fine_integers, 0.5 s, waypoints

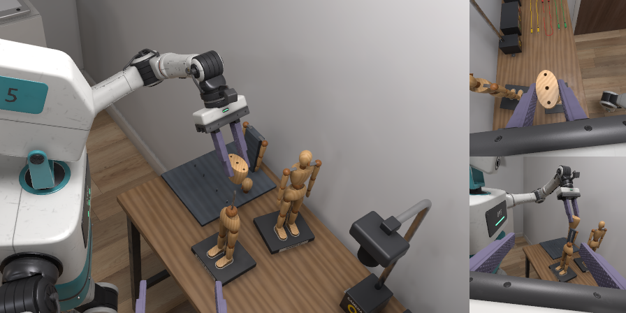R 335 -264 443, 6 98 -21, 100 -6 -3, 128. L 498 99 371, 30 -48 -82, -85 -52 -1, 40. Base. Camera 270 -758 1346, 17 67 -73, 99 -13 11
33492,-26447,44337,-14239,-13064,-11211,12800,49828,9877,37124,23999,-13492,7513,4025,0,0,0

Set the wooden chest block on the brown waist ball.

33475,-26427,44360,-14236,-13061,-11216,12800,49545,6869,36909,23591,-13896,7519,3763,-2,0,1
